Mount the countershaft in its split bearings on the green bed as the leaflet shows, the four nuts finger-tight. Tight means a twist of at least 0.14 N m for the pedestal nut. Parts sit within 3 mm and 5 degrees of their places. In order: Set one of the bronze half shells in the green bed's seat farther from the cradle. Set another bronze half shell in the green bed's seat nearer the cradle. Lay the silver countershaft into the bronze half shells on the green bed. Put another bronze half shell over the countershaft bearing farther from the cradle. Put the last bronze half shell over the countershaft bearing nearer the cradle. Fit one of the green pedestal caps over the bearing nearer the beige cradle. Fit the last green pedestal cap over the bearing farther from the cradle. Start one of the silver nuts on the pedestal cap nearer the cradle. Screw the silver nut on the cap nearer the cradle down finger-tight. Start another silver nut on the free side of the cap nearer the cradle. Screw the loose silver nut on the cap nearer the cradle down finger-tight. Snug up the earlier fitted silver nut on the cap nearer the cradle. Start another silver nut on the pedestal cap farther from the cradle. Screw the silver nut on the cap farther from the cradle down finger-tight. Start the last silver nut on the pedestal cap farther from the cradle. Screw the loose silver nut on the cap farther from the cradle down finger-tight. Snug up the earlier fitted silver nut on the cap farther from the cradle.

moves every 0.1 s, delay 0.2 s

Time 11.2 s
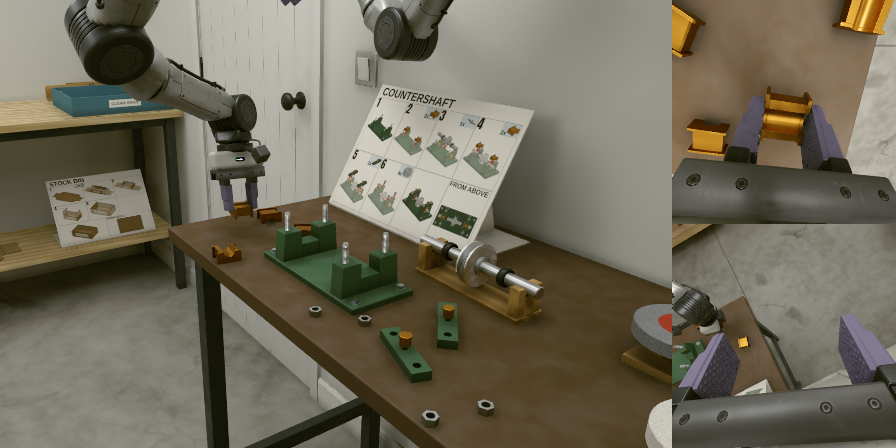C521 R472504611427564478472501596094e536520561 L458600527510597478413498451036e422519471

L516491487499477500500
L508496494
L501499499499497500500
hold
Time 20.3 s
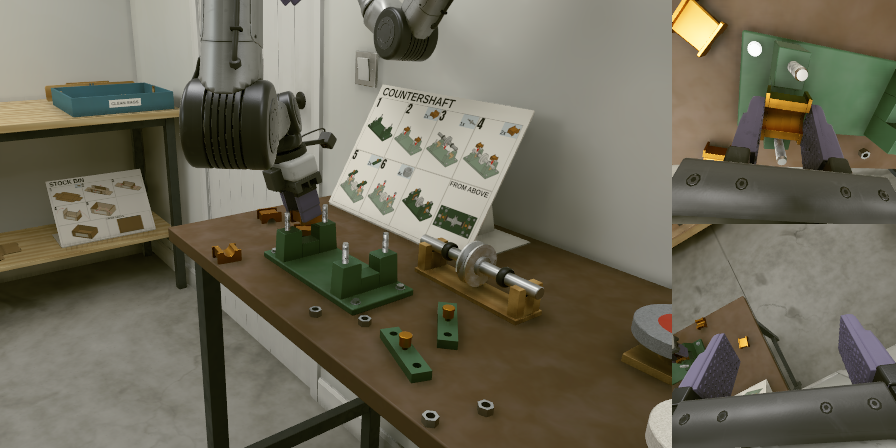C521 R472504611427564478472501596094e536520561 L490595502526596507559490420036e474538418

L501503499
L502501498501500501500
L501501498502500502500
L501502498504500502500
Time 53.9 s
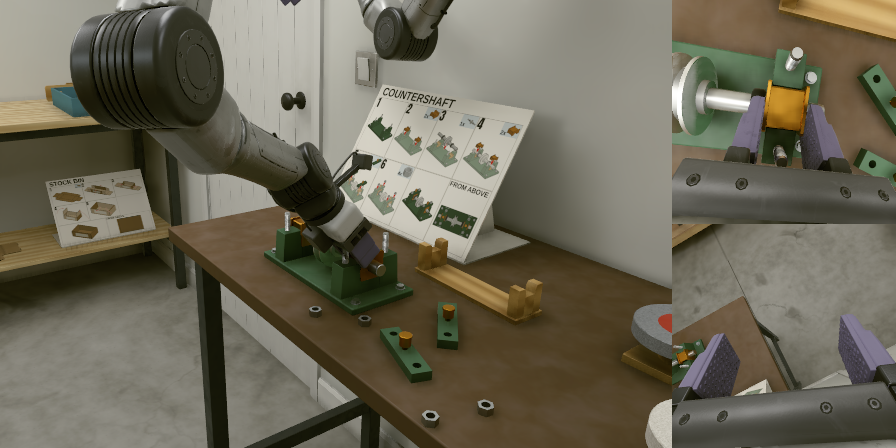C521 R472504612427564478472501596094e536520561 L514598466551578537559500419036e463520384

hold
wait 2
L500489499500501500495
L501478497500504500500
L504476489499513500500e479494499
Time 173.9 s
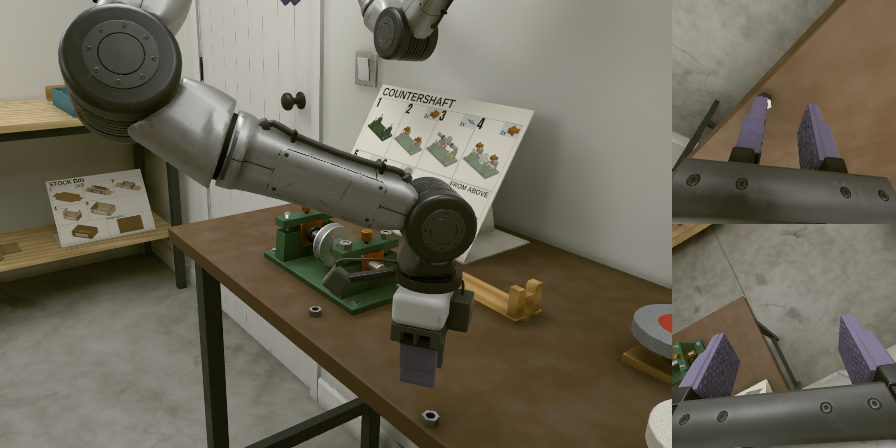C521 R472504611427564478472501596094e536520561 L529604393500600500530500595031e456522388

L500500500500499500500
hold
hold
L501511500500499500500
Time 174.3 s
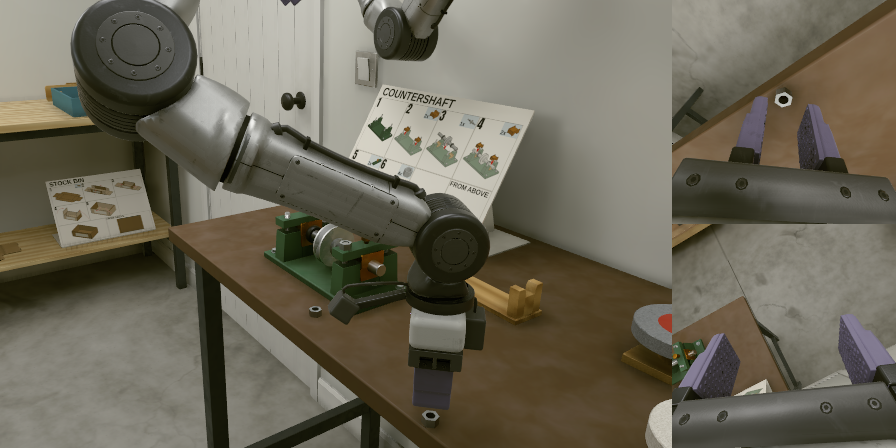C521 R472504612427564478472501596094e536520561 L531606388500600500517500599031e459521386

L502521500
L502524501500499500500
L501519500
L500511500
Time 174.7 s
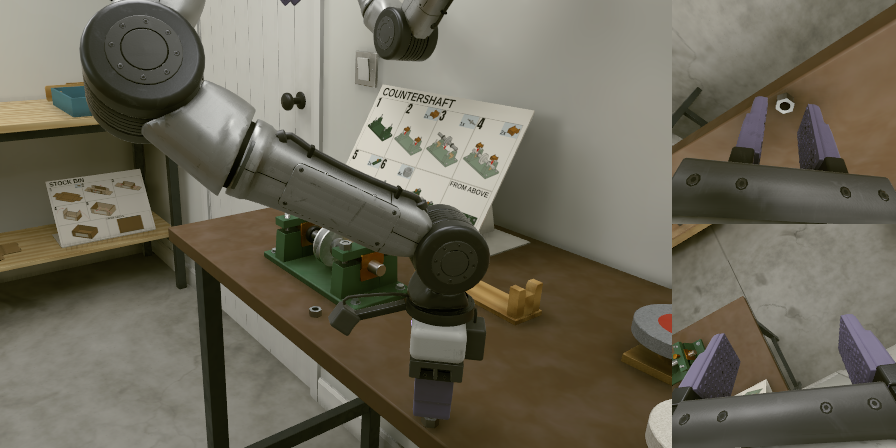C521 R472504611427564478472501596094e536520561 L531610388500600500516500599031e461522387

hold
hold
L500500500500500500469
hold
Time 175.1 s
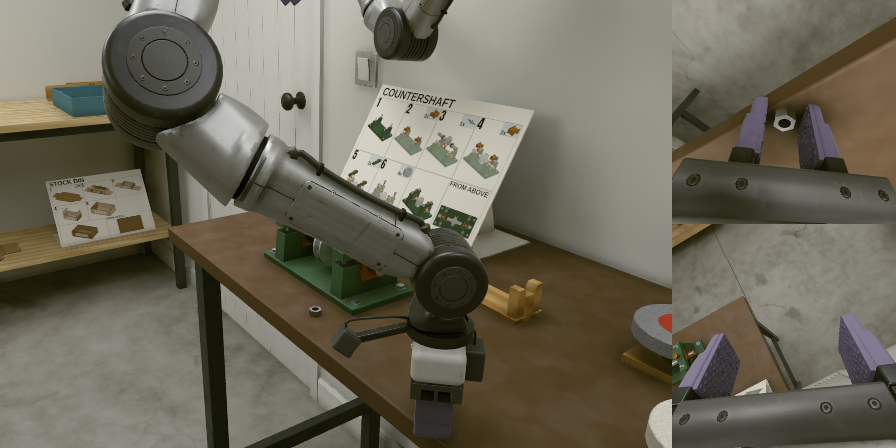C521 R472504611427564478472501596094e536520561 L531615388500600500515500599031e463524388

hold
hold
hold
hold
hold
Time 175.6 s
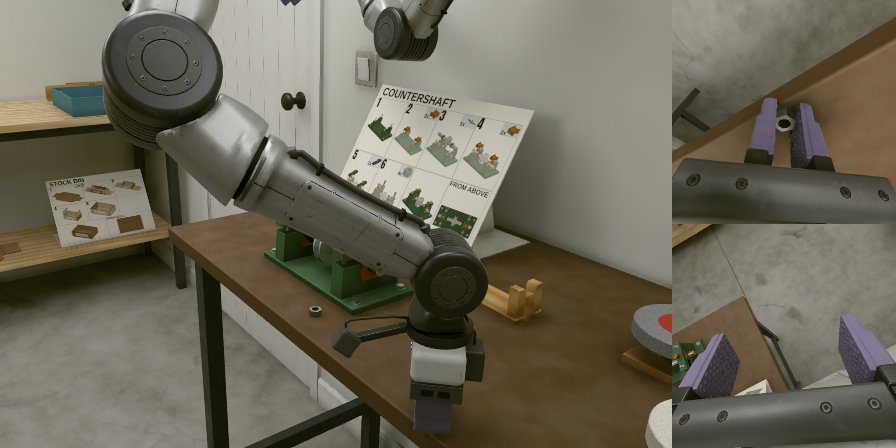C521 R472504611427564478472501596094e536520561 L531615388500600500515500599016e463524388

hold
L498488503500497500500
L496477508500492500500
L491472518500481500500
L487473529500471500500e482489492
L484475537500464501500e483490493
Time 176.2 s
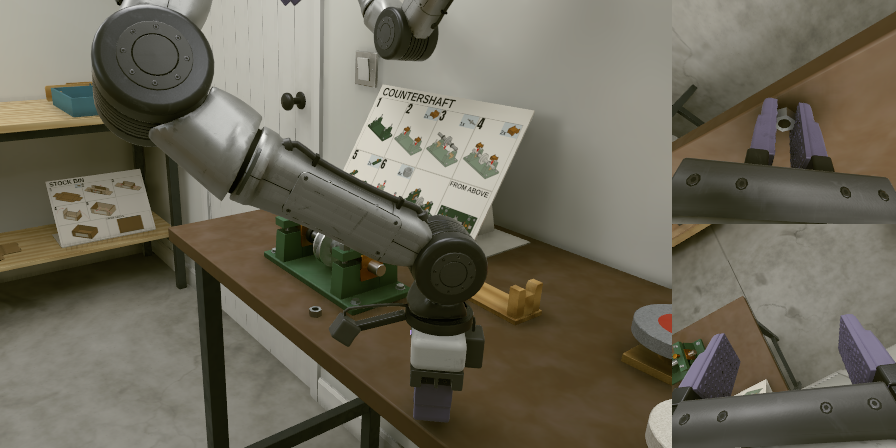C521 R472504611427564478472501596094e536520561 L531611389500600500510500599016e461522387

L482479539500461501500e487491493
L483482539501460500500e491492493
L483484539501461500500
L483486539500461500500
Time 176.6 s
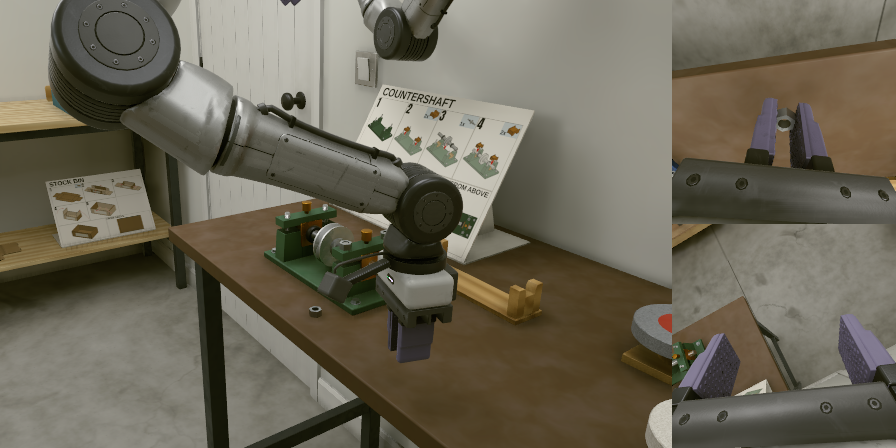C521 R472504611427564478472501596094e536520561 L525600403500600499463501593016e454518383

L483488539500461500500
L483488539500461500500
L483489539500461501500
L483490539501461501500
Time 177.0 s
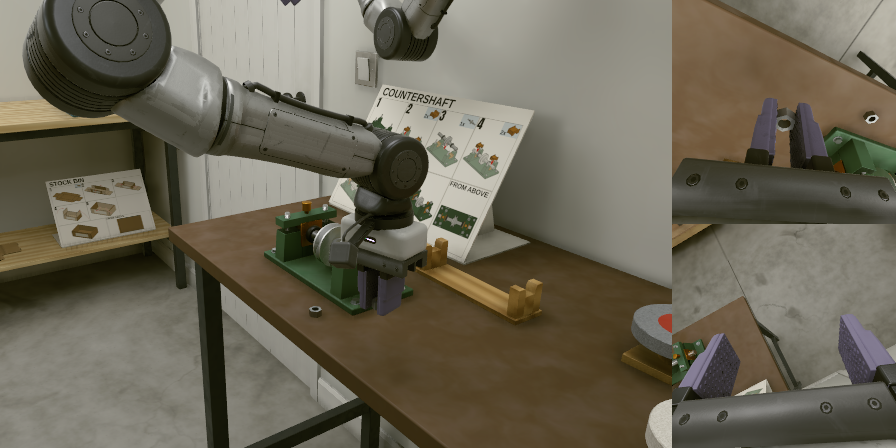C521 R472504612427564478472501596094e536520561 L517594419501600499419501559016e453515381

L483490539501461500500e509504501
L483491539500461500500e511506503
L483492539500461500500e516508504
L484492539500461500500e521508504
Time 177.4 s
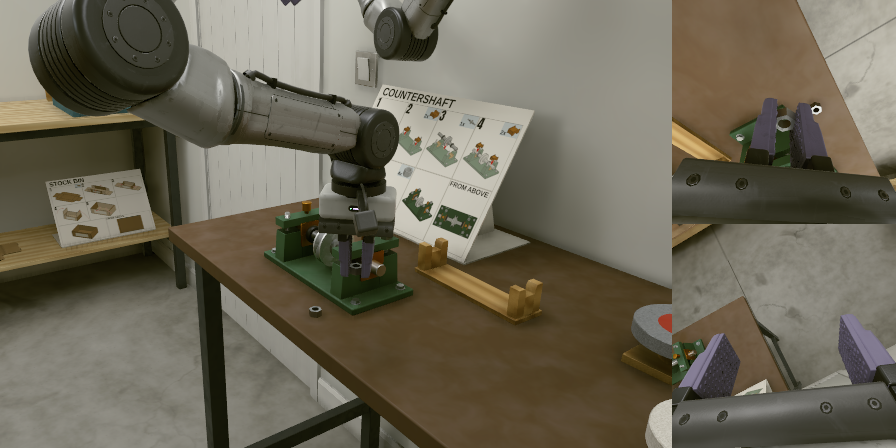C521 R472504611427564478472501596094e536520561 L510590435500600500400500506016e456515380

L483492539500461500500e524510506
L483493539500461501500e527511509
L483495539500461501500e529513512
L483495539500461500500
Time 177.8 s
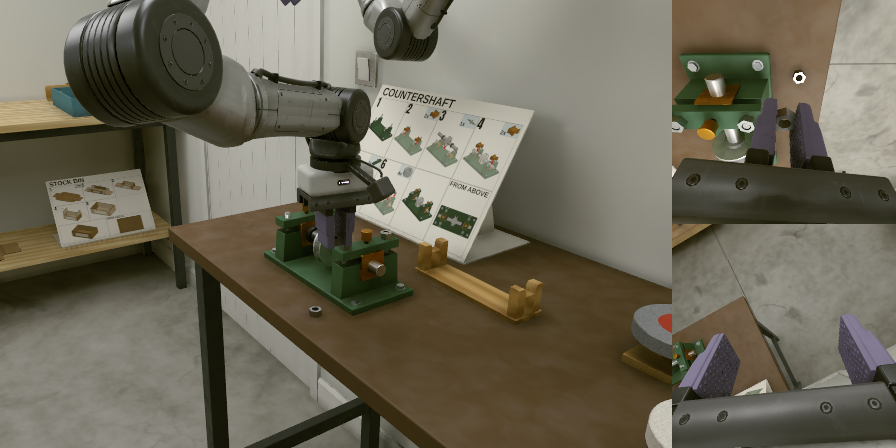C521 R472504611427564478472501596094e536520561 L502586451501600500413501452016e464519382

L483496539500461500500
L483496539500461501500
L483498539500461501500
L483499539501461501500e535515532
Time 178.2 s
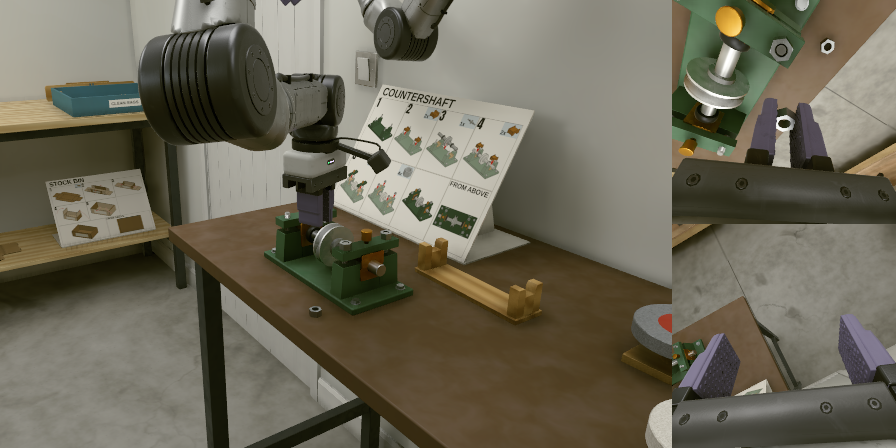C521 R472504611427564478472501596094e536520561 L495584467501600500452500412016e477525389

L483501539501462500500e532514536
L483503537500463500500e531512538
L485507535500466500500e529509539
L489512527500473501500e521506532
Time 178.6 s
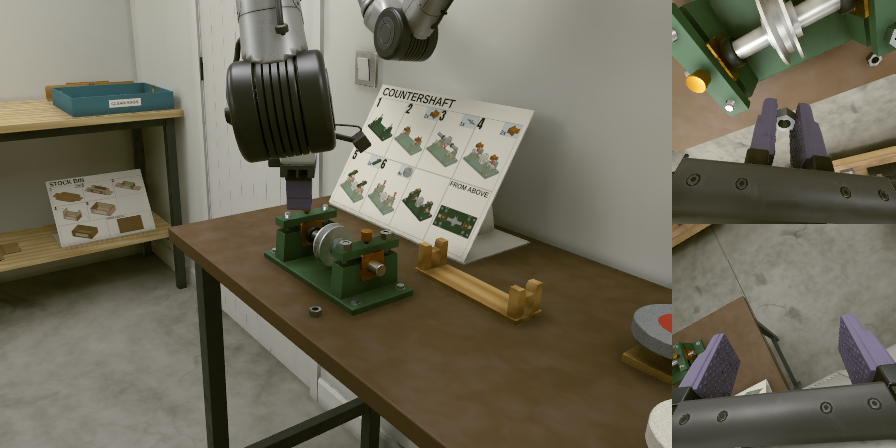C521 R472504611427564478472501596094e536520561 L488584483500600500507500400016e492531402

L492515518500481501500
L496511508
L498504503501497500500
L500500500
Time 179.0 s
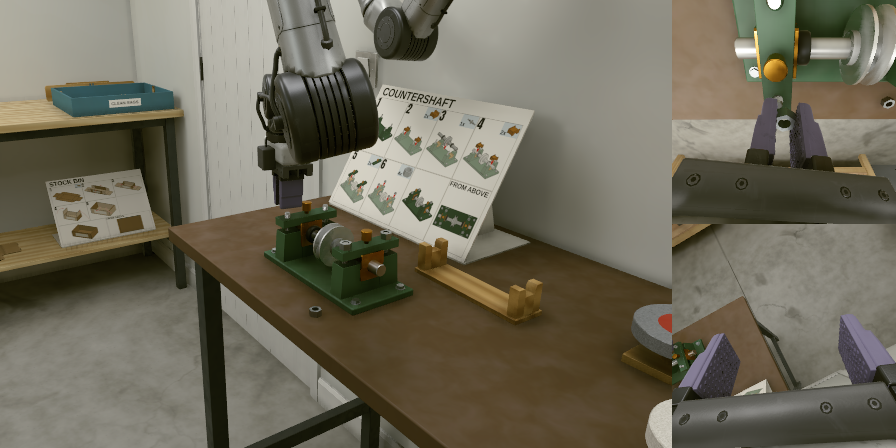C521 R472504612427564478472501596094e536520561 L483588495500600500545500411016e501534415

L500500500500500500500
hold
L500502500
L501504499
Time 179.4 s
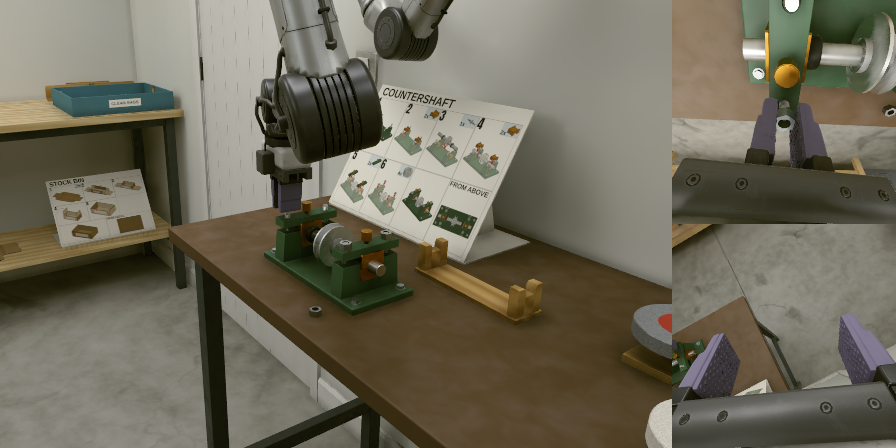C521 R472504611427564478472501596094e536520561 L482589495500600500548500412016e501534416

L501505499
L500505500500504500500
L500503501500523500500
L500501500500545500500e455508493
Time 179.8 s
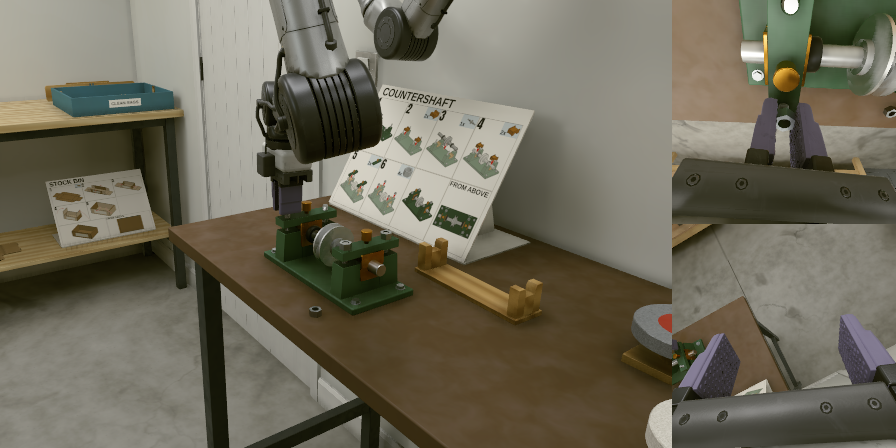C521 R472504611427564478472501596094e536520561 L482591495500600500547500412016e501534416

L500500501500556500500
L500500501500558500500
L501500501500559500500e442504503
L501500501500559500500
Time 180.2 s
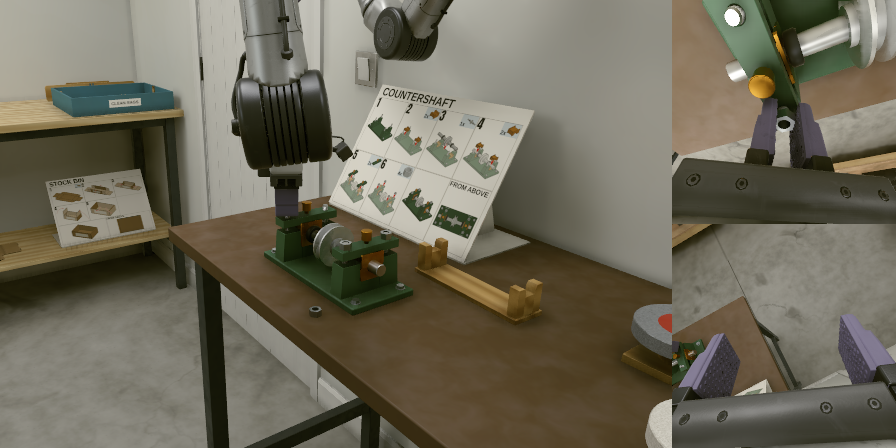C521 R472504611427564478472501596094e536520561 L482592496500600500497500400016e486537414

L501500501500559500500
L501500500500559500500
L501500500500558500500
L501500500500558500500
